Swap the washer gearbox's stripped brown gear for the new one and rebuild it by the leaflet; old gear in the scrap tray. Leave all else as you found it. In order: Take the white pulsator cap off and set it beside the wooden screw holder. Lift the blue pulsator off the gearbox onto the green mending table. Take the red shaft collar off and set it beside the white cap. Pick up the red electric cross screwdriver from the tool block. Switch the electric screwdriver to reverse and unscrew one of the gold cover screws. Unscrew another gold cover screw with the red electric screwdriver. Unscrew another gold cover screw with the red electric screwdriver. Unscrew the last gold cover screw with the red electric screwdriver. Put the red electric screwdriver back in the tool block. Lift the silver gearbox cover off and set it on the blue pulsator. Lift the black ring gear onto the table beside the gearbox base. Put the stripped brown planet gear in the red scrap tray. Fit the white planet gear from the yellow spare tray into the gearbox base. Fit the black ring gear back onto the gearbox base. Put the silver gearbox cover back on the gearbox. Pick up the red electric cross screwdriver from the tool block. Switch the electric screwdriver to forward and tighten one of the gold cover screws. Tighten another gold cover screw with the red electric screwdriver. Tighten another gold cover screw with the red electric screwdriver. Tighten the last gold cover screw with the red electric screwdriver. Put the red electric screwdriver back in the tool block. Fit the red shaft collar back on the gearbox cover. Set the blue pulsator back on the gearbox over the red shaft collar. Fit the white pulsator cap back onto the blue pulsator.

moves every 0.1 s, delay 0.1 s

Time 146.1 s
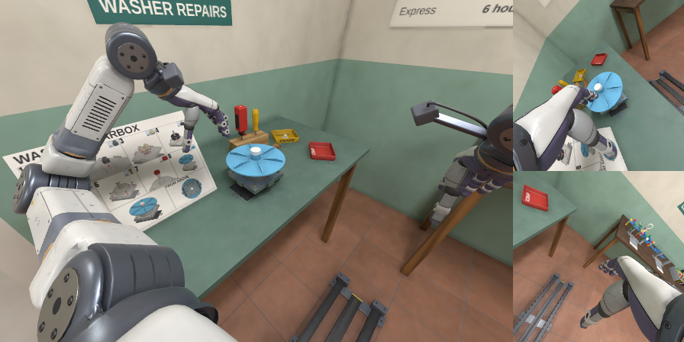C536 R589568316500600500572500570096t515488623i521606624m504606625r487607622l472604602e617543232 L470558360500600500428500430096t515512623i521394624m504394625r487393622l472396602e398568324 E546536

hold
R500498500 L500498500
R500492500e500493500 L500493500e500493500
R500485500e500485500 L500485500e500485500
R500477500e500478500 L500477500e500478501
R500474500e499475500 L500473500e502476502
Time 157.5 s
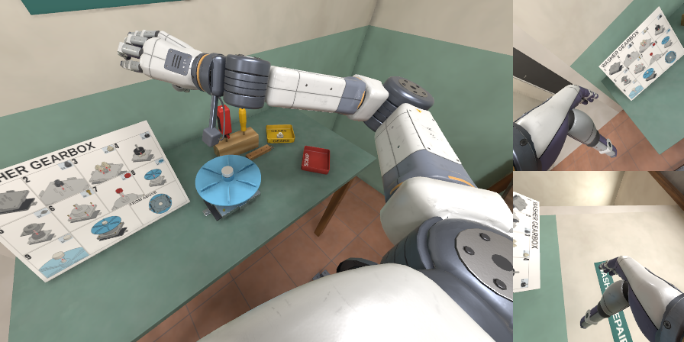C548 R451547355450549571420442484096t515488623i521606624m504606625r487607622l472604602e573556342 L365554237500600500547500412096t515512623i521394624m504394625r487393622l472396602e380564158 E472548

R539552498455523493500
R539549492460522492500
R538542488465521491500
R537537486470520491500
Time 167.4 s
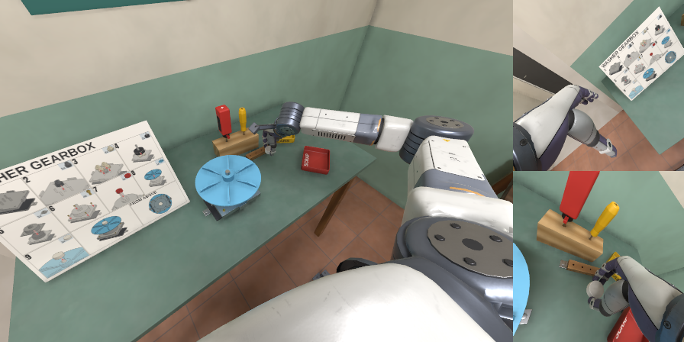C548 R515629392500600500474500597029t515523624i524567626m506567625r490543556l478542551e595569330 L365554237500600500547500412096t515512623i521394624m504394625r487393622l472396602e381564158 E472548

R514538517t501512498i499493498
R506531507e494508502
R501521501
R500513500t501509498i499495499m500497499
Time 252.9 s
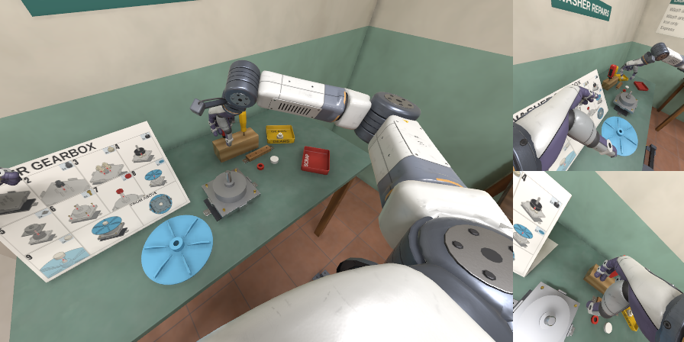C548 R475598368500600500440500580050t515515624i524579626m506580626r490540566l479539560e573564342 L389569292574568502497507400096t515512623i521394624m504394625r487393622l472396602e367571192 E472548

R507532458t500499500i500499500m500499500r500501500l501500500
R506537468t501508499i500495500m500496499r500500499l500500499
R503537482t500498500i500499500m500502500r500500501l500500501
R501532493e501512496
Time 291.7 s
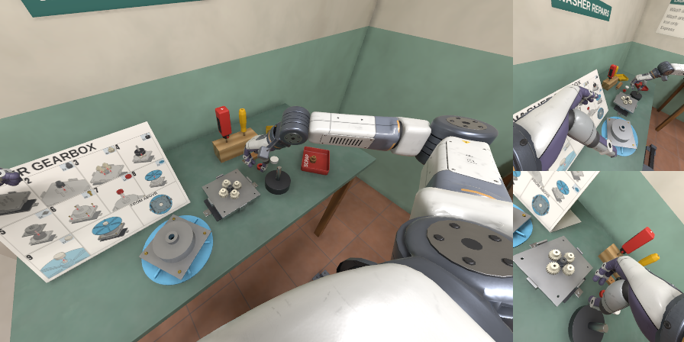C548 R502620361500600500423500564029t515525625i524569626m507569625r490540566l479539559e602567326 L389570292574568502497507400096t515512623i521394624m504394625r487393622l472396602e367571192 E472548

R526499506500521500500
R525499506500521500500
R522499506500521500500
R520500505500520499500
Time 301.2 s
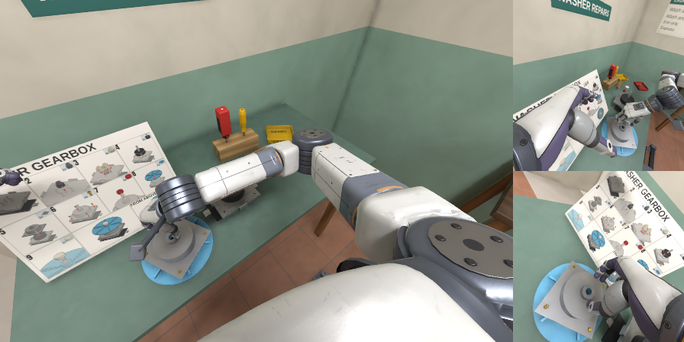C548 R441625306500600500408500538046t515516624i524578625m506577625r490540566l478539559e535584340 L389570292574568502497507400096t515512623i521394624m504394625r487393622l472396602e367571192 E472548

hold
R500510501
R500520501t500505500i500495500m500496500
R500527501
R499524501t500505500i500495500m500496500
R500515500t500505500i500495500m500496500
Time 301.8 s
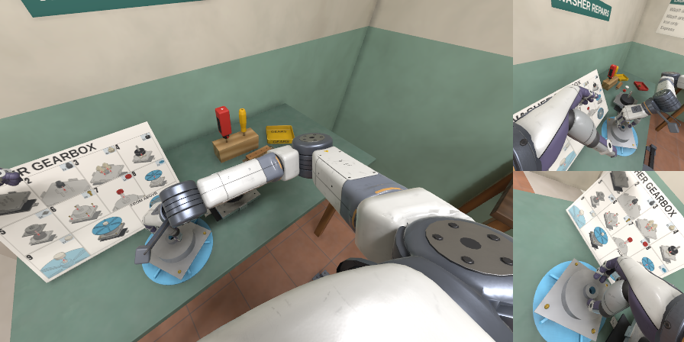C548 R441631306500600500408500538040t515519625i524574625m506575625r490540566l478539559e536587338 L389570292574568502497507400096t515512623i521394624m504394625r487393622l472396602e367571192 E472548

R500506500t500504500i500495500m500496500
Rt500504500i500495500m500496500
Rt500505500i500495500m500496500
Rt500505500i500495500m500496500
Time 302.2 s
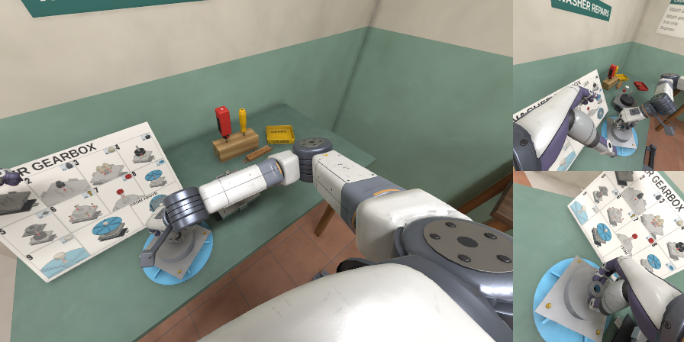C548 R441635306500600500408500538031t515523625i524568625m506570625r490540566l478539559e537589338 L389570292574568502497507400096t515512623i521394624m504394625r487393622l472396602e367571192 E472548

Rt500506500i499500500m500496501
Rt500503499i499498499m501500500
Rt501512497i499494498m500497498r500500499l501500499
Rt502520494i499489497m500493496r500500497l501500497
Rt502525492i499487496m499489496
Rr500500497
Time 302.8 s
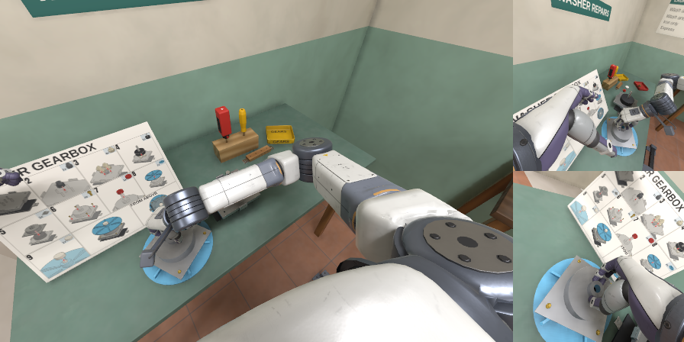C548 R441635306500600500408500538026t515525624i524566625m506567625r490540565l479539558e537589338 L389570292574568502497507400096t515512623i521394624m504394625r487393622l472396602e367571192 E472548

R500499500r500500497l501501497
R500495500i498488497m500491497
R499486501t502523493r500500497e498490504
R499475501r500500497l500500498e497484506
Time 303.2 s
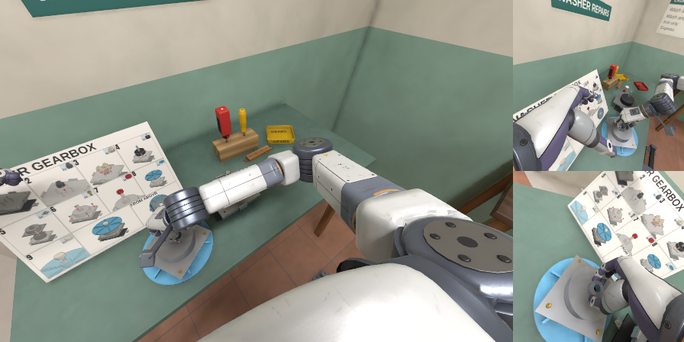C548 R441635306500600500408500538025t515526624i525566625m506567625r491540561l479540555e537589338 L389570292574568502497507400096t515512623i521394624m504394625r487393622l472396602e367571192 E472548

R500467500e496481507
R501463500
R502464502m500490496r499501498l500501498
R503465504
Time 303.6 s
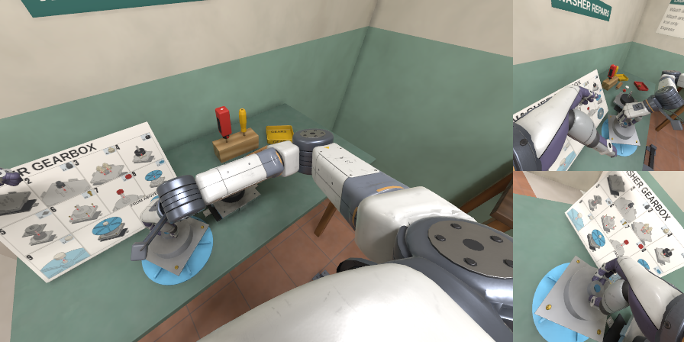C548 R441624306500600500408500538025t514526624i525566626m506567625r491540558l479540553e535583340 L389570292574568502497507400096t515512623i521394624m504394625r487393622l472396602e367571192 E472548

R507468508500502500500
R511471512500503500500
R514474516500505500500t503523493r500502499l500501499
R516477519500507500500
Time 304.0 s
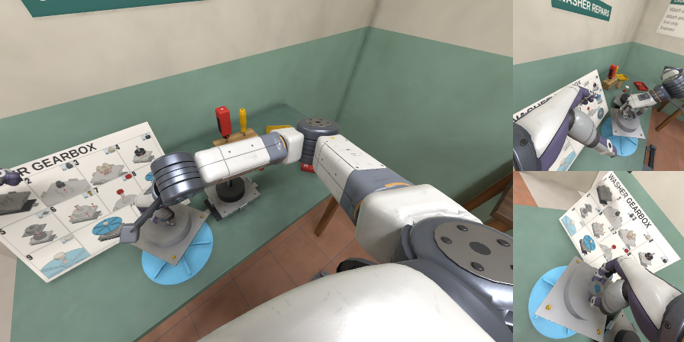C548 R443612309500600500408500540025t514526624i525566626m507567625r490541557l479541551e537577342 L389570292574568502497507400096t515512623i521394624m504394625r487393622l472396602e367571192 E472548

R518480520500509500500e518486505
R519483522500509500500e520487504
R520484522500508500500e521487503
R520486523500508500500
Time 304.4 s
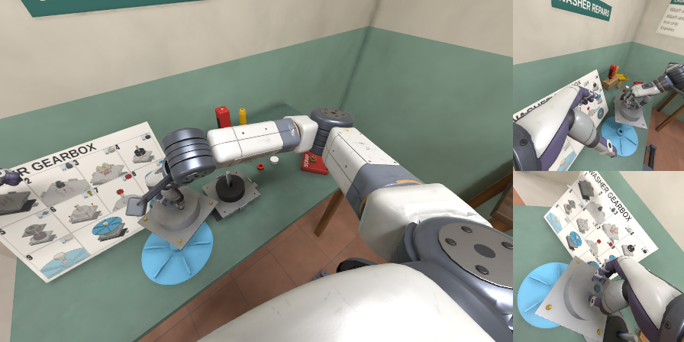C548 R450604317500600500413500549025t515526624i525566626m507567625r490542556l478542551e544572344 L389570292574568502497507400096t515512623i521394624m504394625r487393622l472396602e367571192 E472548

R521487524500508500500
R522488526500509500500
R525489529500510500500
R530492533500512499500
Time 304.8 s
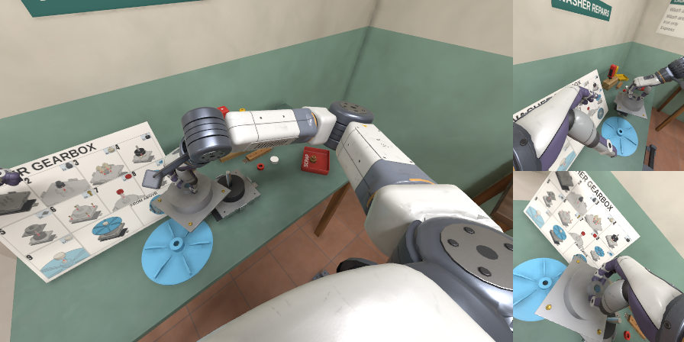C548 R458599326500600500419500559025t515526624i525566626m507567625r490542556l478542551e554569344 L389570292574568502497507400096t515512623i521394624m504394625r487393622l472396602e367571192 E472548

R533494537500514499500
R534497539500515500500
R532503537500514500500e535496493
R528511532500511500500
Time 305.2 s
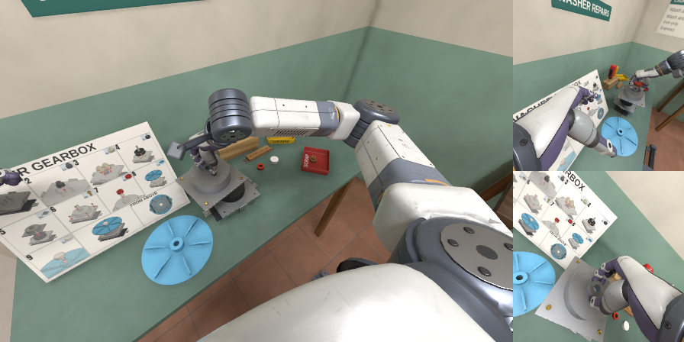C548 R470597340500600500431500572025t515526624i525566626m507567625r490542556l478542551e566568343 L389570292574568503497507400096t515512623i521394624m504394625r487393622l472396602e367571192 E472548

R519519522
R509525510501503500500
R502522502
R500512500t504523493m499489495
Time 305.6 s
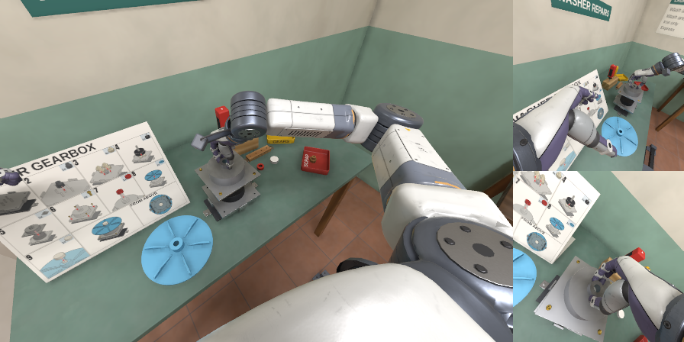C548 R478604349500600500438500579025t515526624i525566626m507567625r490542556l478542551e576569340 L389570292574568502497507400096t515512623i521394624m504394625r487393622l472396602e367571192 E472548

hold
hold
hold
R500498499
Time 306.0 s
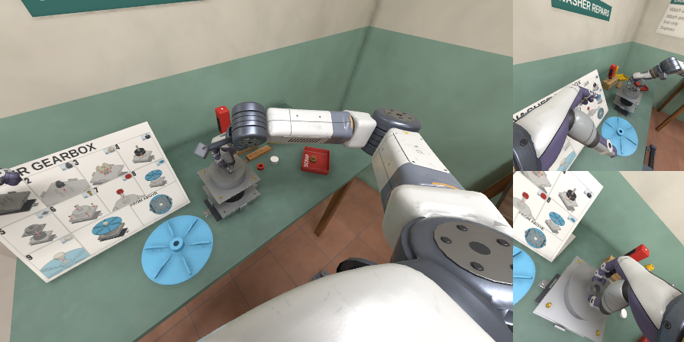C548 R478608350500600500439500579025t516526624i525566626m506566625r490542556l478542551e576571339 L389570292574568502497507400096t515512623i521394624m504394625r487393622l472396602e367571192 E472548

hold
hold
hold
hold
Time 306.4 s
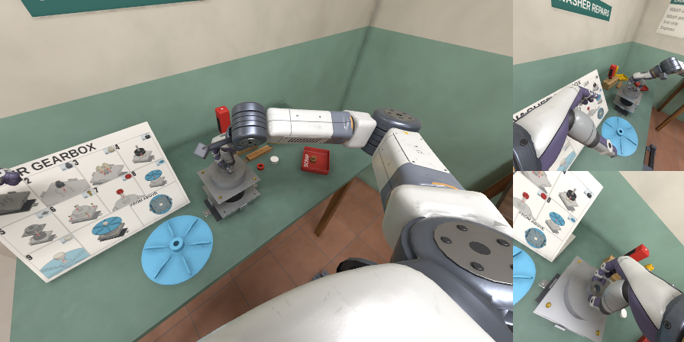C548 R478607349500600500439500579025t516526624i525566626m506566625r490542556l478542551e576571339 L389570292574568502497507400096t515512623i521394624m504394625r487393622l472396602e367571192 E472548

R501501500499499500500
R501503500499498500500
R501505500
R500505499
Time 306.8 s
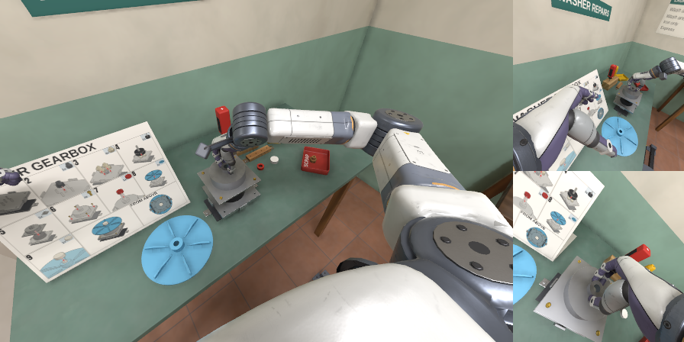C548 R478608349500600499438500578025t516526624i525566626m506566625r490542556l478542551e577571339 L389570292574568502497507400096t515512623i521394624m504394625r487393622l472396602e367571192 E472548

R500505499
R500505499
R500505500t501523493i498487496m500491496
R500505500
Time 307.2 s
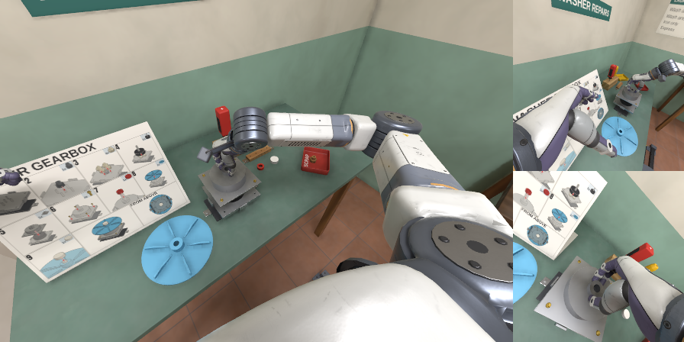C548 R478611349500600499437500578025t516526624i525566626m506566624r490542556l478542551e577572339 L389570292574568502497507400096t515512623i521394624m504394625r487393622l472396602e367571192 E472548

R500505500
R500505499
R500505500
R500504500
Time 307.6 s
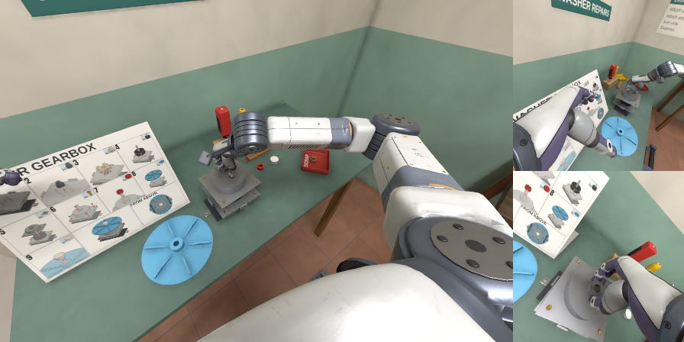C548 R478614349500600499438501578025t515526624i525566626m506567625r490542556l478542551e577573338 L389570292574568502497507400096t515512623i521394624m504394625r487393622l472396602e367571192 E472548

R500504500
R500505499
R500505499
R500505500
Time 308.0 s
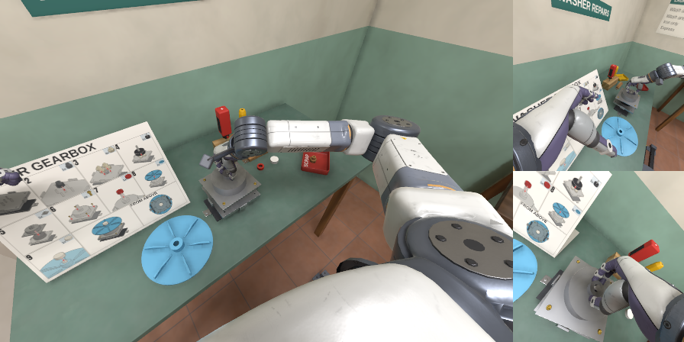C548 R478616349500600499438501578025t515526624i525566626m506567625r490542556l478542551e577574338 L389570292574568502497507400096t515512623i521394624m504394625r487393622l472396602e367571192 E472548

R500504500
R500505500
R500505500t504522493i497487496m499490496
R500505500
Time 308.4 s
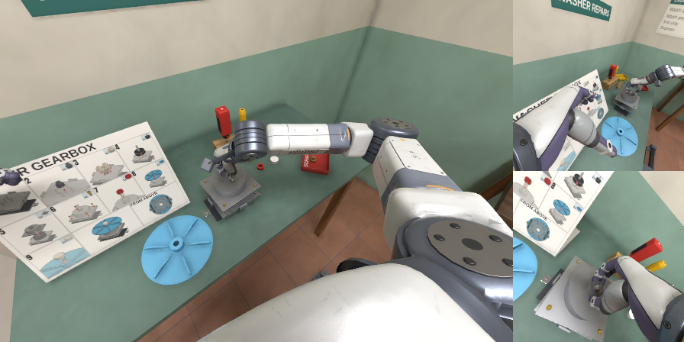C548 R478618349500600499438500578025t515526624i525566626m506567625r490542556l478542551e577575338 L389570292574568502497507400096t515512623i521394624m504394625r487393622l472396602e367571192 E472548

R500504500
R500505499
R500505499
R500505499
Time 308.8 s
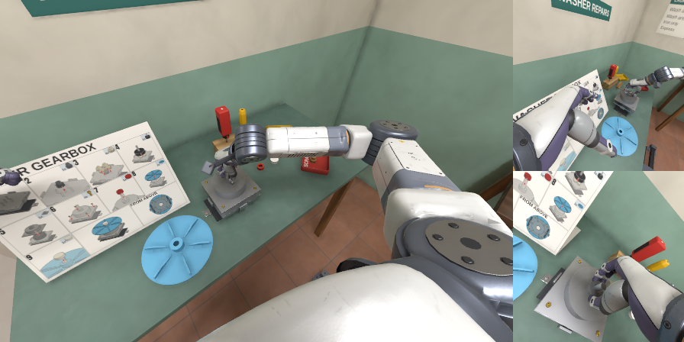C548 R478621349500600499437500578025t516526624i524566626m506566624r490542556l478542551e577577337 L389570292574568502497507400096t515512623i521394624m504394625r487393622l472396602e367571192 E472548

R500505500
R500504500
R500502500t501523493
hold
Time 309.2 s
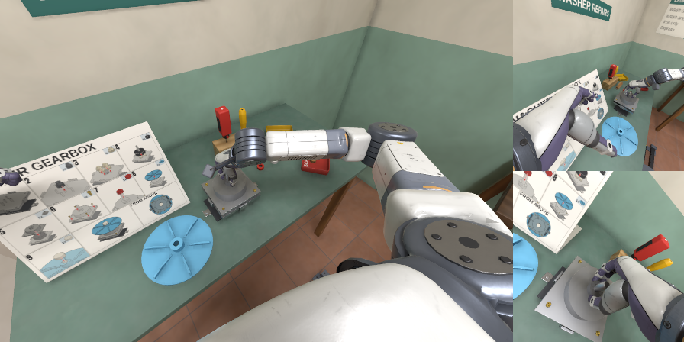C548 R478623349500600499437501578025t516526624i524566626m506566624r490542556l478542551e578578337 L389570292574568502497507400096t515512623i521394624m504394625r487393622l472396602e367571192 E472548

hold
hold
hold
R500499500500499500500
R500499500500498500500
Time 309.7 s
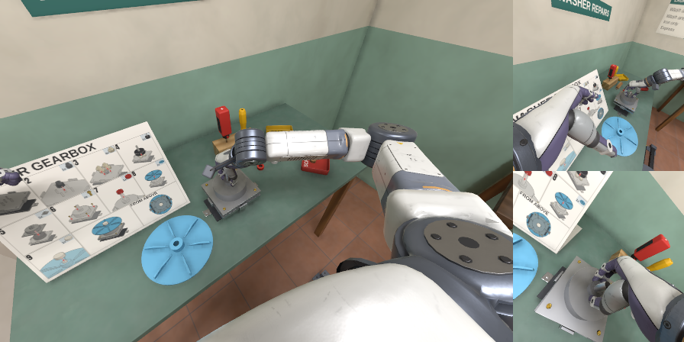C548 R478623349500600499438500578025t515526624i524566626m506567624r490542556l478542551e578578337 L389570292574568502497507400096t515512623i521394624m504394625r487393622l472396602e367571192 E472548

hold
hold
hold
R499498499500501500500
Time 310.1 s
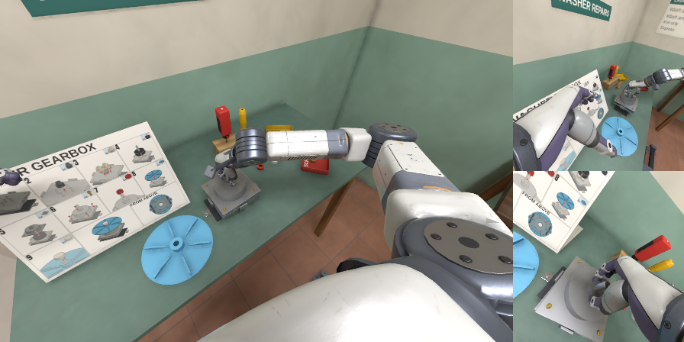C548 R478623349500600499436501577025t515526624i524566626m506567624r490542556l478542551e578578337 L389570292574568502497507400096t515512623i521394624m504394625r487393622l472396602e367571192 E472548

R499498499501502500500
R499498500501502501500
hold
hold
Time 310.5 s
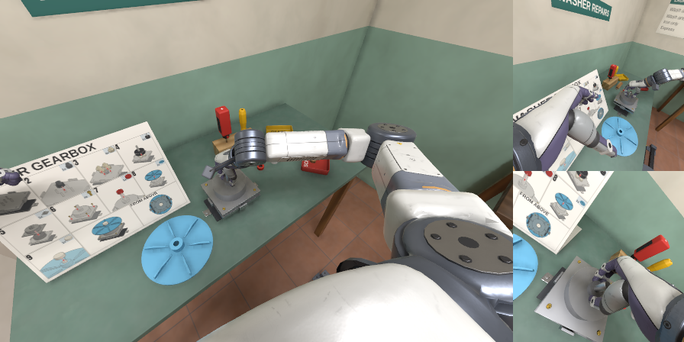C548 R478623349499600500438500578025t515526624i524566626m506567624r490542556l478542551e577578337 L389570292574568502497507400096t515512623i521394624m504394625r487393622l472396602e367571192 E472548

hold
hold
R500499499
R500500499
R500501499
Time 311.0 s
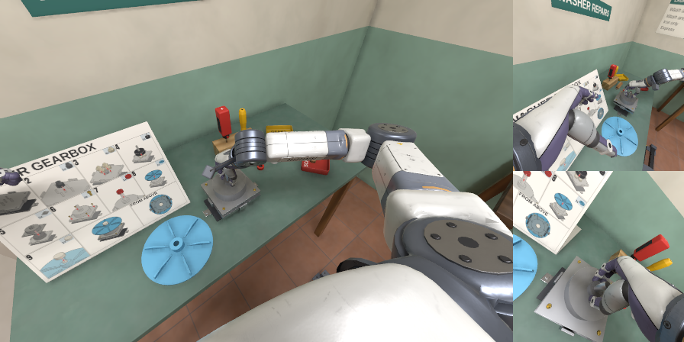C548 R478623349499600500438499578025t515526624i524566626m506567624r490542556l478542551e577578337 L389570292574568502497507400096t515512623i521394624m504394625r487393622l472396602e367571192 E472548

R500502499
R500502500
R500501500
hold
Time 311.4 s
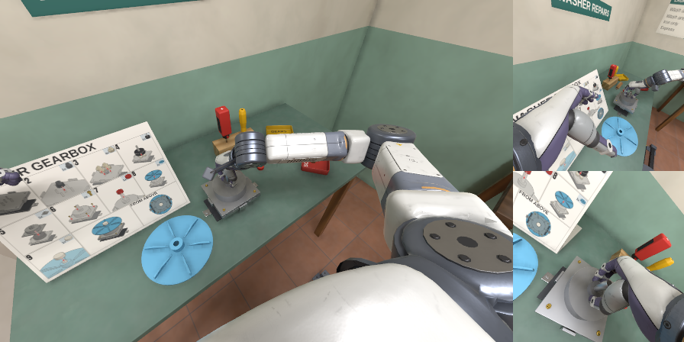C548 R478625349499600500438500578025t515526624i524566626m506566624r490542556l478542551e577579337 L389570292574568502497507400096t515512623i521394624m504394625r487393622l472396602e367571192 E472548

hold
R500500500
R500502500
R500502500e499499500
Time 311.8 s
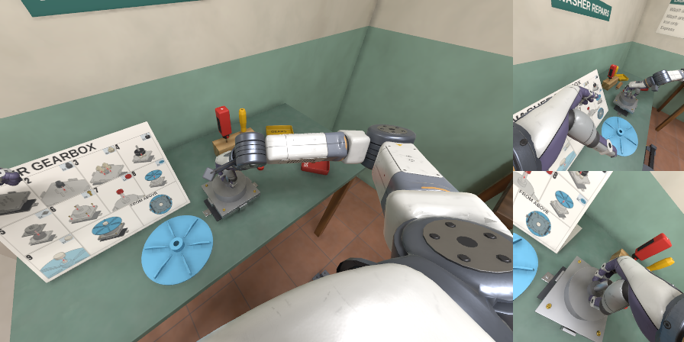C548 R478625349499600500438499578025t515526624i524566626m506567624r490542556l478542551e578579337 L389570292574568502497507400096t515512623i521394624m504394625r487393622l472396602e367571192 E472548

R500501500e499497501
R500500500
hold
hold
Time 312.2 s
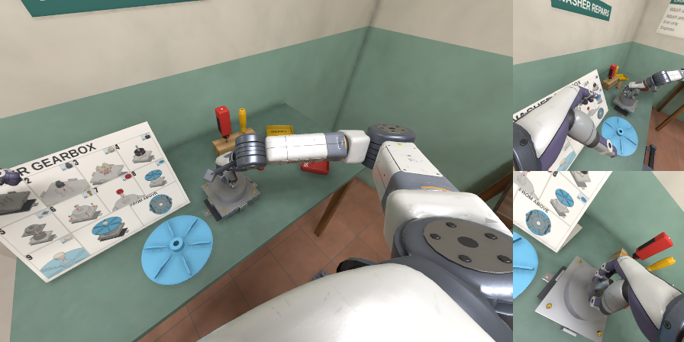C548 R478626349499600500438499578025t515526624i524566626m506566624r490542556l478542551e578579337 L389570292574568502497507400096t515512623i521394624m504394625r487393622l472396602e367571192 E472548

hold
R500500500500501499500t500511497i499493498m500495498
Rt500499500i500499500m500499500
Rt500498500i500502500m500502500
Rt500496500i500505500m500504500
R500497499499499500500t500491500i500512500m500511500r500499502l500499501
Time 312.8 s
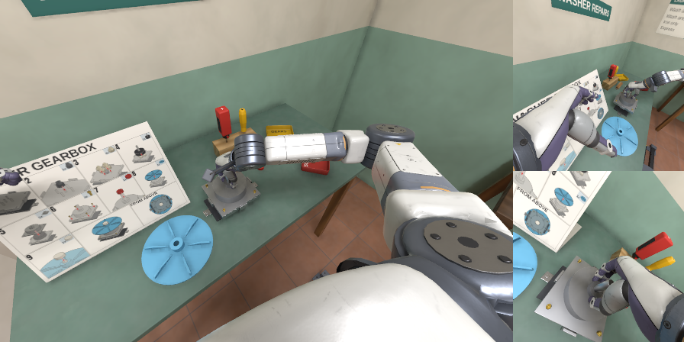C548 R478626350500600500439500579029t515523625i524567626m506567625r490542556l478542551e577579337 L389570292574568502497507400096t515512623i521394624m504394625r487393622l472396602e367571192 E472548

R500490499t500491500m500511501r500497503l500498505
R500474500t501494500i500507500m501506501r500498506l500499504
R500460502t501499500i500501500r500499504l501498504
R499450510501501500500r500500503l501499504
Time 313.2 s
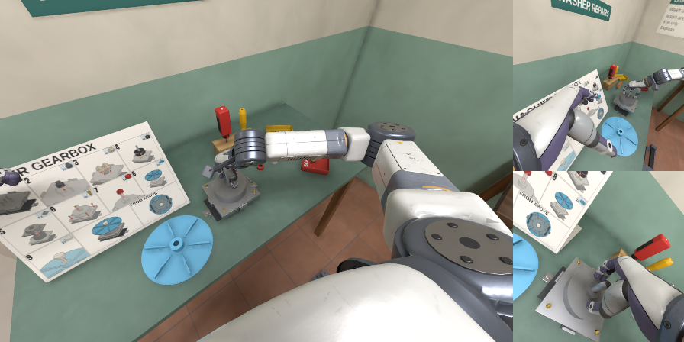C548 R478622349500600499438501578048t515515624i524578626m506578625r490540559l478540554e577577337 L389570292574568502497507400096t515512623i521394624m504394625r487393622l472396602e367571192 E472548

R497449520t500501500r500500502l501499504
R494457535500502500500r500500502e490477508
R492467547499503500500r500500502
R491473555500503500500r500500502l500500501
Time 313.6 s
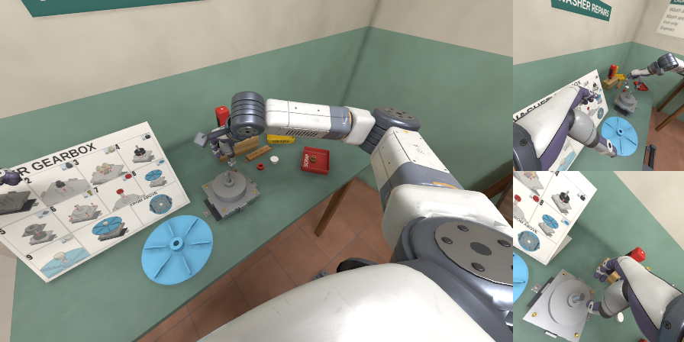C548 R477603357500600500439500579047t515516624i524578626m506577626r490540563l479539558e575569340 L389570292574568502497507400096t515512623i521394624m504394625r487393622l472396602e367571192 E472548

R491475556500503500500r500500502
R491475557501503500500
R491477556501503500500
R491480557501503500500
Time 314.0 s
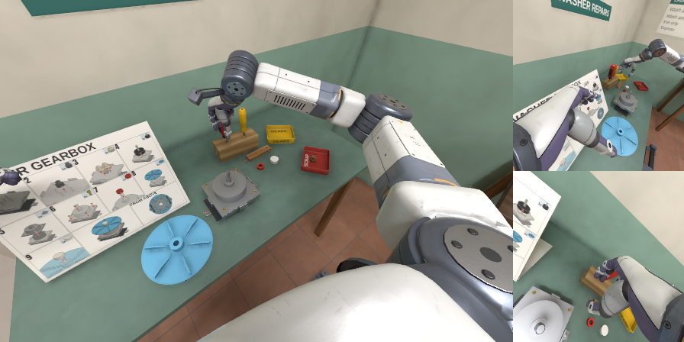C548 R474593378500600499442501582047t515516624i524578626m506577626r490540565l479539559e568564343 L389569292574568502497507400096t515512623i521394624m504394625r487393622l472396602e367571192 E472548

R491484556501503500500e472488505
R492489549501503500500e473488504
R494494538
R497498522
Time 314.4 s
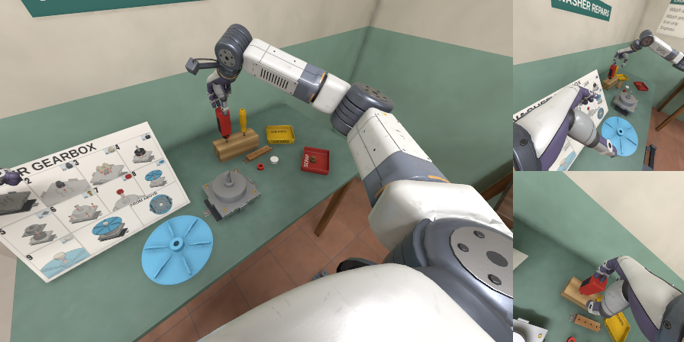C548 R470587399500600499446501584047t515516624i524578626m507577626r490540566l479539559e557560345 L389570292574568502497507400096t515512623i521394624m504394625r487393622l472396602e367571192 E472548

hold
hold
hold
hold
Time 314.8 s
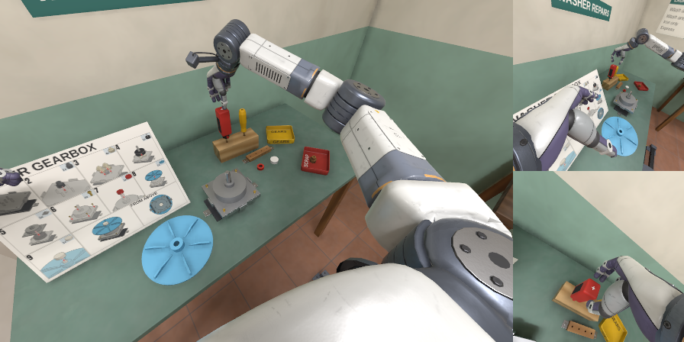C548 R469586405500600500446500584047t515516624i524578626m507577626r490540566l479539559e553559345 L389570292574568502497507400096t515512623i521394624m504394625r487393622l472396602e367571192 E472548

Rt500499500i500502500m500501500
Rt500493501i499508501m500505500r500499505l500500501
Rt500484501i498516501m499514501r499502527l501498514
Rt500477499i498523499m498523500r496528551l499510538
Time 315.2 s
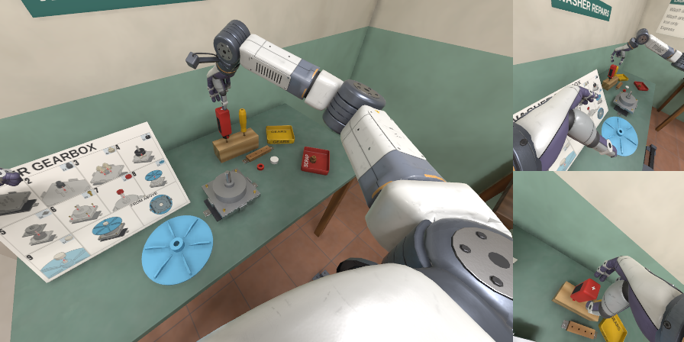C548 R469586405500600500446500584054t515512625i523583626m507580626r490539569l479539560e553559345 L389570292574568502497507400096t515512623i521394624m504394625r487393622l472396602e367571192 E472548

Rt500479497i498520497m498523499r497558550l494542547
Rr498559529l492564529
Rm499507499r501536507
Rr501518498l499528493
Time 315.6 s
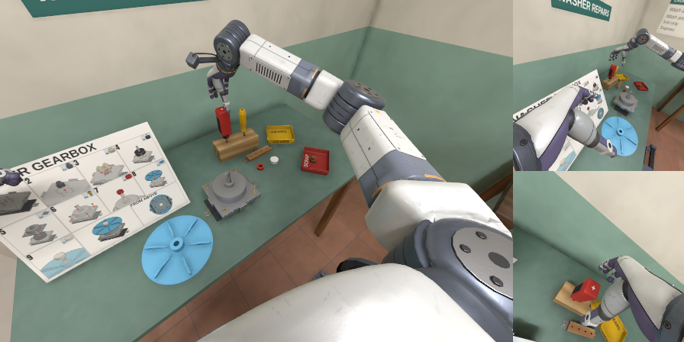C548 R469586405500600500446500584096t515489623i521605624m504605625r487594624l472587609e553559345 L389570292574568502497507400096t515512623i521394624m504394625r487393622l472396602e367571192 E472548

Rt500499500r500509498l500510495
hold
hold
hold
hold
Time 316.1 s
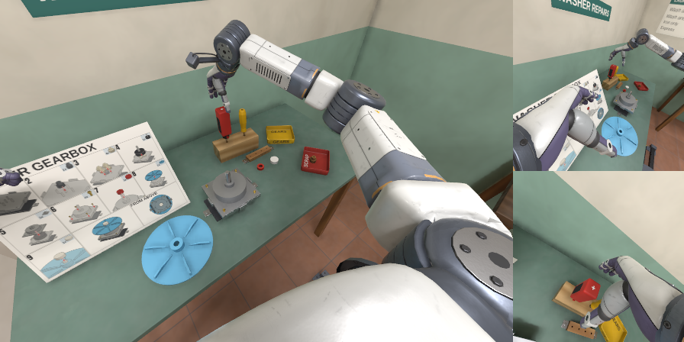C548 R469586405500600500446500584096t515488623i521606624m504606625r487606622l472604602e553559346 L389570292574568502497507400096t515512623i521394624m504394625r487393622l472396602e367571192 E472548

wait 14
R497506504t500514501i500487501m500491500r500492500l500495503
R494513507t500516501i500484501m500488500r500488500l500492504
R493520508t500509501i500487501m500488500r500488500
R495522507t500505500m500495500r500496500l501493503
R498524504m500495500r500495500l501495502
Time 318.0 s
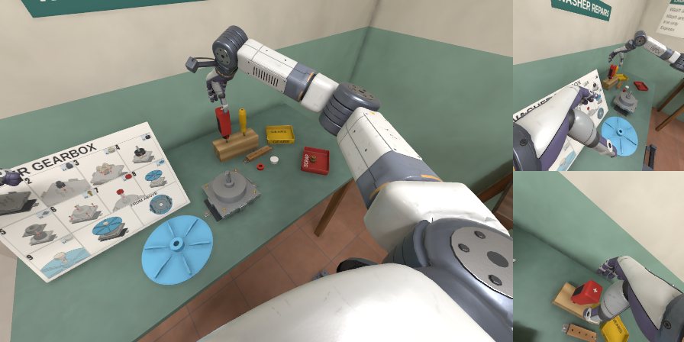C548 R468590407500600500446500584077t515501624i521591625m504595625r487595622l472597606e551560346 L389570292574568502497507400096t515512623i521394624m504394625r487393622l472396602e367571192 E472548

R499525502t500507500i500497500m500499500
R500527500t500501500i500499500m500497500l500498501
R500526500t500506500i500496500m500495500r500495500l500492502
R500525500t500506500i500495500r500495500l500491501
